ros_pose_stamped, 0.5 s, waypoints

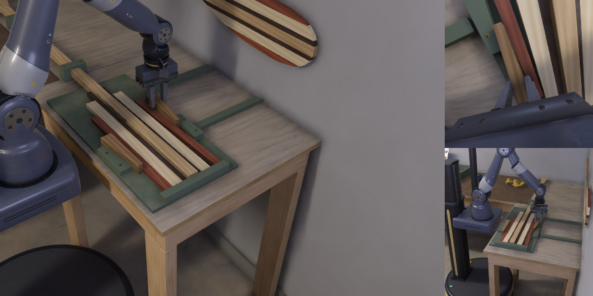R 469 14 894, 0 0 -100, -100 7 0, 27. Base. Camera -167 -933 1670, 53 55 -64, 76 -65 7
pose: {position: {x: 0.4689, y: 0.0135, z: 0.8942}, orientation: {x: 0.683, y: -0.731, z: 0.001, w: 0.001}}
gripper: {position: 0.0274}
base: {forward: 0.0000, left: 0.0000, turn_left: 0.000}

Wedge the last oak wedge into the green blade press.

pose: {position: {x: 0.4626, y: -0.0625, z: 0.8941}, orientation: {x: 0.682, y: -0.731, z: 0.002, w: 0.003}}
gripper: {position: 0.0000}
